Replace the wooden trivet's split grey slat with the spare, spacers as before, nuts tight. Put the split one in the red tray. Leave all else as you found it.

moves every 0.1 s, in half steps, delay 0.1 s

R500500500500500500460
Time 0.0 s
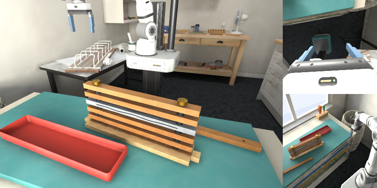C527 R422524481500600500406500534110e489430534

R513500487500500500460
R533502464500498500460
R553504443500496500460
R566506430500494500460
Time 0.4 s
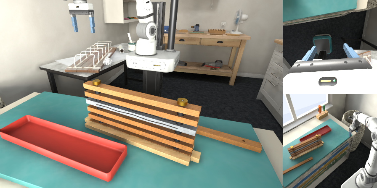C527 R426524476500600500406500533088e490429534

R572506424500494500463
R573504422500494500500
R572504424500494500500
R572506424498494499500
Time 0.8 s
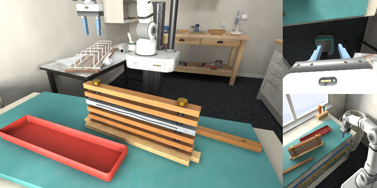C527 R442525460500600501404499529052e492430529

R573506422498494499500
R573504422498494499500
R573504422498494499500
R572504424498494499500
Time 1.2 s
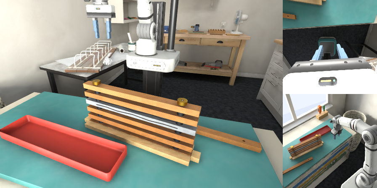C527 R458526444500600500403499525046e494431522

R573506422500494500500
R573506422500494500500
R573506422499494497500
R572504424499494497500
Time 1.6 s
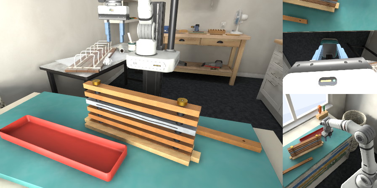C527 R474528427499600501402499520046e496434512

R566504430498496499500
R557504441498496499500
R537502462
hold
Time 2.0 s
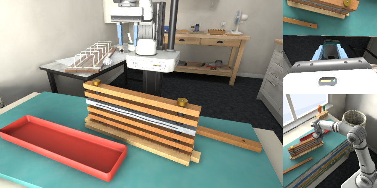C527 R487529414500600501401500517046e500439501

R501500498
hold
hold
B503500500
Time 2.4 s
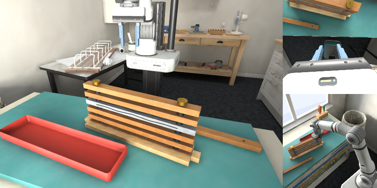C527 R488529413500600500401500517046e500440500

B510500500
B520500500
B529500500
B535500501
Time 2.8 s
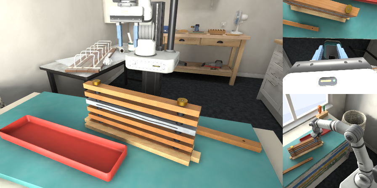C527 R486529407500600500401500517046e499440496

B540500501
B542500501
B541500501
B538500501
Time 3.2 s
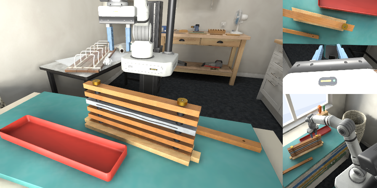C527 R480529391500600500401500517046e493440480

B532500501
B523500501
B513500501
hold
